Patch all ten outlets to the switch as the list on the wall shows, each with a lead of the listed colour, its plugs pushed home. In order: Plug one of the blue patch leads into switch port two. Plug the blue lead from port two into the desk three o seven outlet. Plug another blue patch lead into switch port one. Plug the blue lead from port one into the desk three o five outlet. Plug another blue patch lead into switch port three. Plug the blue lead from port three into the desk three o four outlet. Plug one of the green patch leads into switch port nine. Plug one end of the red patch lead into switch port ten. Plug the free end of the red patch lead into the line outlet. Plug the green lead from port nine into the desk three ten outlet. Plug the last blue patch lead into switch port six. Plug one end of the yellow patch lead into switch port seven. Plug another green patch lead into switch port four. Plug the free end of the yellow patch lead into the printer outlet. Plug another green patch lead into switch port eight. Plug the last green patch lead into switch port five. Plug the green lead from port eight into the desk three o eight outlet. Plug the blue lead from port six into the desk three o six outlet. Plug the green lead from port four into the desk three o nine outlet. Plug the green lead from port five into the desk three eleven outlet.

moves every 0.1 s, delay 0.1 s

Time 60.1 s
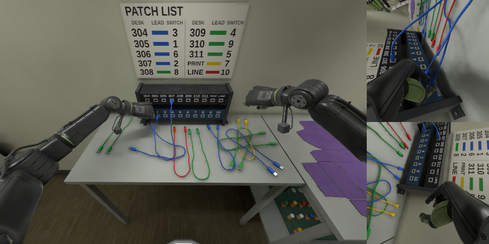C542 R574586372532571563411500545015t515525625i515567626m506543574r490540566l478539560e620573275 L449618391500574567400501499000t520461623i516440626m507455563r490457556l478458551e400583292 E500542

L499500510
L501500509502499500500
L502500508
L503500507
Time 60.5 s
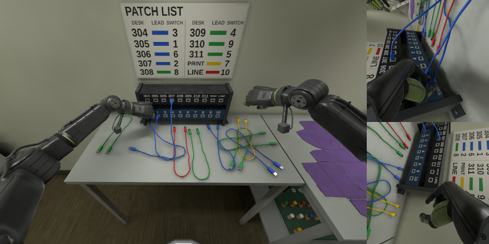C542 R574586372532571563411500545015t515525625i515567626m506543574r490540566l478539560e621573275 L449618392499574567400500499000t521461622i516440626m507455563r490457556l478458551e401583293 E500542

L502500504
L501500500
L501500500
hold
